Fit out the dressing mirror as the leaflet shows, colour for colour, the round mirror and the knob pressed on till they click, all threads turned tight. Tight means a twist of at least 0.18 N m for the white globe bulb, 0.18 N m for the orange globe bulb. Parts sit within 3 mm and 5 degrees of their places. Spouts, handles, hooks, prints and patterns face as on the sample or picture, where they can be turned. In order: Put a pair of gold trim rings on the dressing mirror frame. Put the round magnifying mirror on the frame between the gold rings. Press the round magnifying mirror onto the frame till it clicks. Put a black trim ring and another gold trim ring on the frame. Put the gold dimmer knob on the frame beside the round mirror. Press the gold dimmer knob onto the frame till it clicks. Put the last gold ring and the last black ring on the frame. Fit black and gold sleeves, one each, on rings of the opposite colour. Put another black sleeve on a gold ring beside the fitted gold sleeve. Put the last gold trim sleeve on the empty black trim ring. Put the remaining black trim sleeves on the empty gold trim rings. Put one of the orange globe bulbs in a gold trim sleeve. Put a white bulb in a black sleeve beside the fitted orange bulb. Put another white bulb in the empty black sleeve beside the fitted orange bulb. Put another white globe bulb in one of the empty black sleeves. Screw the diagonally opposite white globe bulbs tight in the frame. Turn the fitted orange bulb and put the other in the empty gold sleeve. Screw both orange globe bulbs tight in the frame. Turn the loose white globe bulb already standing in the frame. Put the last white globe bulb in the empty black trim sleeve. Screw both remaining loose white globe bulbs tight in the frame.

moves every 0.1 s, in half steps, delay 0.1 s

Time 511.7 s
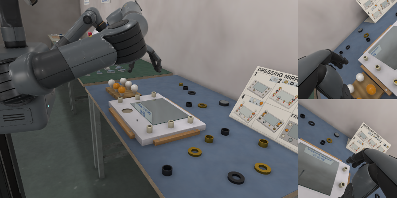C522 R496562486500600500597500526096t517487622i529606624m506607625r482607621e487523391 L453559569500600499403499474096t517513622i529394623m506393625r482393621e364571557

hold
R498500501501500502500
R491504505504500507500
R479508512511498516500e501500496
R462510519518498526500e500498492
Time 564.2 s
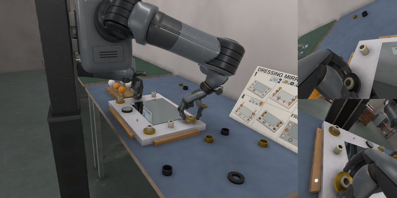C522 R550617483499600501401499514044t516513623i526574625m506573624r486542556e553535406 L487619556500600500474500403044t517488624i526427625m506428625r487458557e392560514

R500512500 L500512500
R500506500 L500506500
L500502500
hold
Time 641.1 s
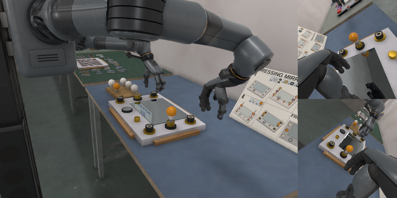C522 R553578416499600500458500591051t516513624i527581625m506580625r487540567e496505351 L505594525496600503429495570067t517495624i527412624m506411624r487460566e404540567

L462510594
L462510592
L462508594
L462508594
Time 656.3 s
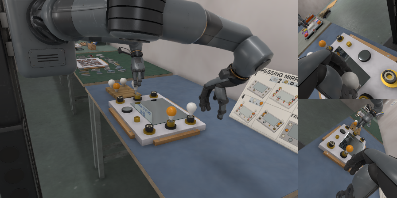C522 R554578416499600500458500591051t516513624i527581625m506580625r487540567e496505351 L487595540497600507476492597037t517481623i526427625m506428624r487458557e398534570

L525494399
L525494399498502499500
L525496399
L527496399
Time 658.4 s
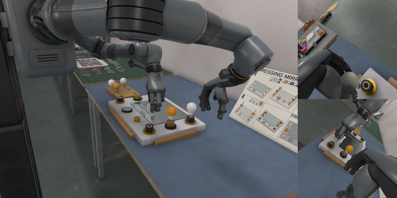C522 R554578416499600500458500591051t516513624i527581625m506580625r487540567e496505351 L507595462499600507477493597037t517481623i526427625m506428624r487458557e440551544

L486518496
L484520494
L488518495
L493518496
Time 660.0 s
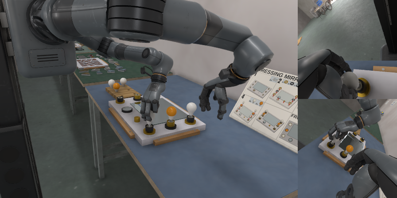C522 R553578416500600500458500591051t516513624i527581625m506580625r487540567e496505351 L504604460503600506548494587037t517481623i526427625m506428624r487458557e450546535

L501506502501512502500
hold
Lm500508499r500499499
hold
Re501482504
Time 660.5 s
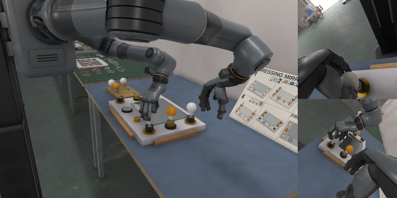C522 R553578416500600500458500591051t516513624i527581625m506580625r487540567e496505351 L504604460503600505553494585037t517481623i526427625m506428624r486457556e452546533

Re505468509
Re505470509
Re505474509
Re505472511
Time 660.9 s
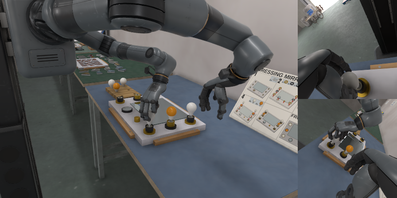C522 R553578416500600500458500591051t516513624i527581625m506580625r487540567e497499353 L504604460503600505553494585037t517481623i526427625m506428625r486457556e452546533

Re505476511
Re505478511
Re506476513
Re506474515
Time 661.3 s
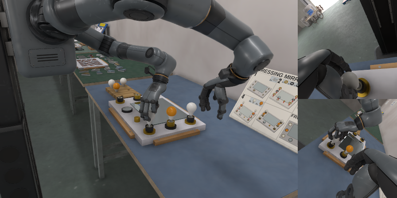C522 R553578416500600500458500591051t516513624i527581625m506580625r487540567e499494355 L504604460503600505553494585037t517481623i526427625m506428625r486457556e452546533

Re504474513
Re506478515
Re505474517
hold
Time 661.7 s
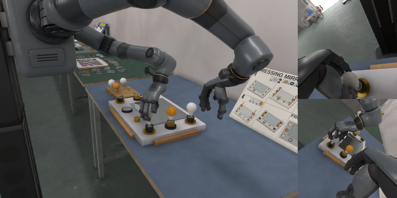C522 R553578416499600500458500591051t516513624i527581625m506580625r487540567e500488359 L504604460503600505553494585037t517481623i526427625m506428625r486457556e452546533

Re502488508
R502500499500500500500
hold
hold
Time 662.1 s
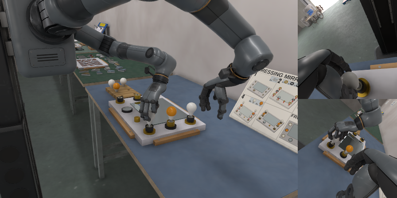C522 R553578416500600500458500591051t516513624i527581625m506580625r487540567e500487360 L504604460503600505553494585037t517481623i526427625m506428625r486457556e452546533

R500502500
R499504502
R495510510496502501500e499506498
R491516519494504502500e503516497
R485524527492504502500e506522498
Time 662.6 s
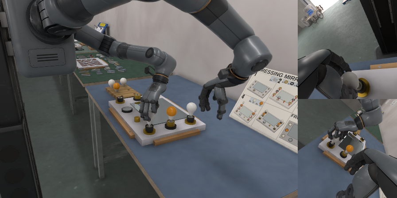C522 R552579417499600498459501591051t516513624i527581625m506580625r487540567e501489359 L504604460503600505553494585037t517481623i526427625m506428625r486457556e452546533

R481528537490506503500e506526498
R478528546492510502500e505534495
R479526550494512502500e502538491
R476522555496514499500e502540491
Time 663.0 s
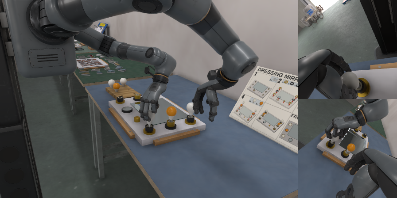C522 R548585426497600492464506593051t516513624i527581625m506580625r487540567e502496359 L504604460503600505553494585037t517481623i526427625m506428625r486457556e452546533

R479514556499516496500e496540487
R480506555503518497500e494542485
R482500553507520496500e491542484
R487494548509518495500e489532484
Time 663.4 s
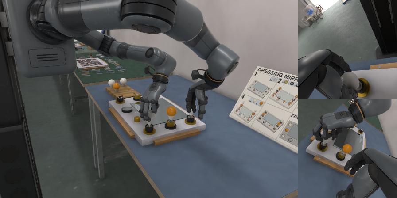C522 R543588438497600492477507597051t516513624i527581625m506580625r487540567e501505356 L504604460503600505553494585037t517481623i526427625m506428625r486457556e452546533

R490490538509516495500e490526486
R492488531508514498500e490524486
R496488522506510498500e491518490
R498492513506506498500e494508493
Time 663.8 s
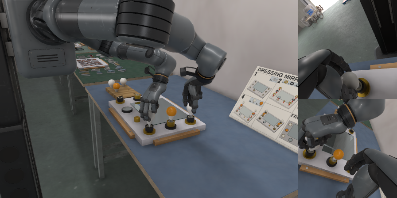C522 R541585446499600498488502599051t516513624i527581625m506580625r487540567e499510353 L504604460503600505553494585037t517481623i526427625m506428625r486457556e452546533

hold
hold
hold
hold
hold
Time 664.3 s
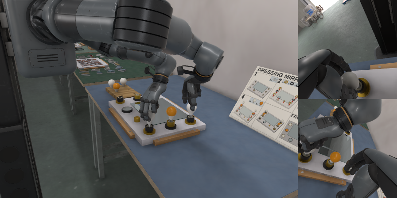C522 R541585447500600500490500599051t516513624i527581625m506580625r487540567e499510353 L504604460503600505553494585037t517481623i526427625m506428625r486457556e452546533

Re505488505
Re507470510
Re510462514
Re508462512
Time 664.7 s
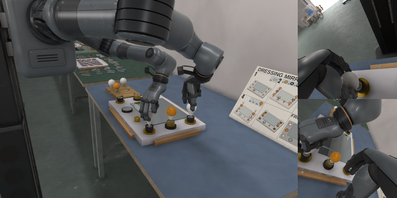C522 R541585447500600500490500599051t516513624i527581625m506580625r487540567e500505355 L504604460503600505553494585037t517481623i526427625m506428625r486457556e452546534

Re508468512
Re508470514 Lt500481496
Re506468513
Re506468515
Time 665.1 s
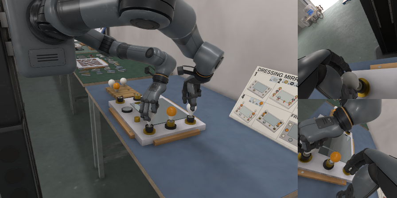C522 R541585447500600500490500599051t516513624i527581625m506580625r487540567e501498357 L504604460503600505553494585036t517481623i526427625m506428625r486457556e452546533

Re507468517
Re507470519
Re505470517
Re504476515 L501506502
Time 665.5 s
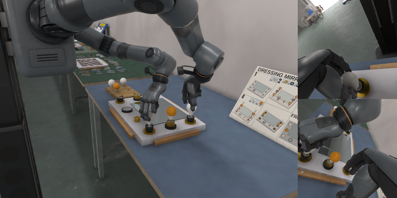C522 R541585447500600500490500599051t516513624i527581625m506580625r487540567e503491361 L504604460503600505553494585036t516481623i526427625m506428625r486457556e452546533

R502500499
hold
hold
hold
Lt502482497
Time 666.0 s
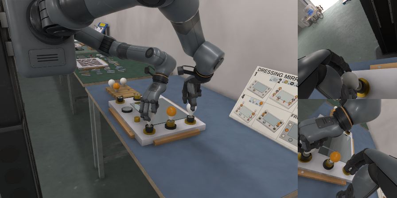C522 R541585447500600500490500599051t516513624i527581625m506580625r487540567e503490362 L504604460503600505553494585037t516481623i526427625m506428625r486457556e451546534

Lt501491499i500505499m500504499
L501504502502500499500t500501500i500499500m500500501
Lm500499500
Lt500501500i500498500m500498500
L501502502t500502500i500498500m500498499
Lt500503500i500497500m500497500
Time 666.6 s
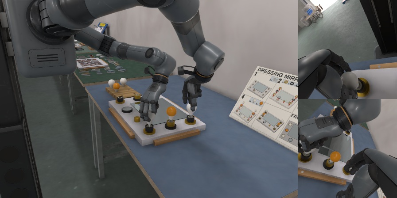C522 R541585447500600500490500599051t516513624i527581625m506580625r487540567e503490362 L504604461503600506553493585041t516483624i526425625m506426625r486457556e451546534

L500496500t500508500i501492500m500490500r500502504
L500490500t500512500i501488500m500486500r500501505
L498476501t501509500r500501505
L496462507500498500500r500501506
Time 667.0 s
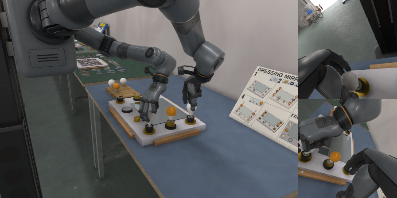C522 R541585447500600500490500599051t516513624i527581625m506580625r487540567e503490362 L504602461503600506553493585062t516493624i527415625m506414625r487458560e452545534

L481464535500492500500
L463474567500484500500r500501504
L449488585500482500500
L447498592498480501500
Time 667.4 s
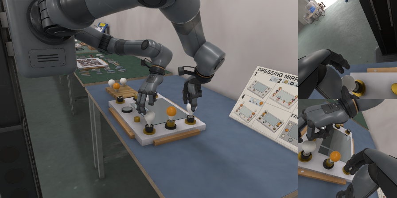C522 R541585447500600501490499599051t516513624i527581625m506580625r487540567e503490362 L498596470503600506546493589067t517495624i527412625m506411625r487460566e442544547

L447502592499480502500
L447502592501480502500
L451502591502480501500
L454502594501480502500
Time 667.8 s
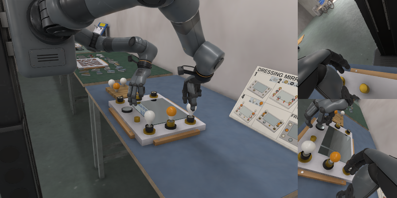C522 R541585447500600500490500599051t516513624i527581625m506580625r487540567e503490362 L487596491502600506531493595067t517495624i527412625m506411625r487460566e422542562

L459504597501480502500e415466543
L464504600500480500500
L471502602500480500500
L475502603501480502500
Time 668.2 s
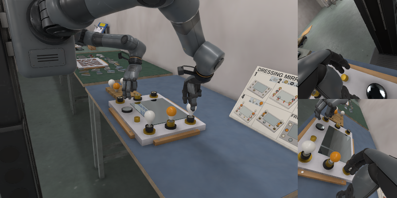C522 R541585447500600500490500599051t516513624i527581625m506580625r487540567e503490362 L478596513501600506516494598067t517495624i527412625m506411625r487460566e403535570

L481504601501480502500
L483504602502480501500
L483504607502478501500
L483502607500478500500
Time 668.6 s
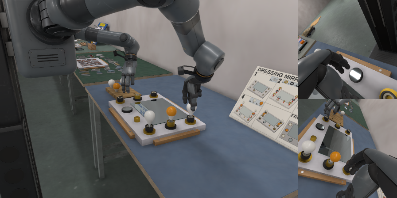C522 R541585447500600500490500599051t516513624i527581625m506580625r487540567e503490362 L474597536500600507501493600067t517495624i527412625m506411625r487460566e392527572

L484502604500480500500e472468504
L485502606502480501500
L484502604502480501500
L482504603500480500500
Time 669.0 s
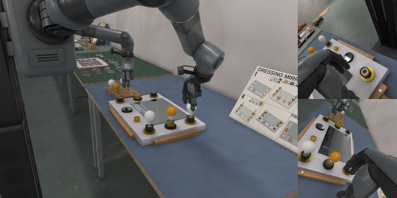C522 R541585447500600500490500599051t516513624i527581625m506580625r487540567e503490362 L470597559499600507485493599067t517495624i527412625m506411625r487460566e386522573

L483504602500480500500
L482502605502480499500
L483502607502480499500
L483502607502480501500
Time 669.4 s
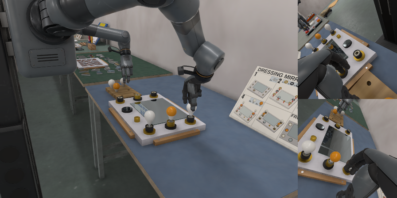C522 R541585447500600500490500599051t516513624i527581625m506580625r487540567e503490362 L466598582498600506469494595067t517495624i527412625m506411625r487460566e386522572

L484502604501480502500
L484502604501478502500e532510501
L485506600502480499500e540508503
L485508594502482499500e548516499
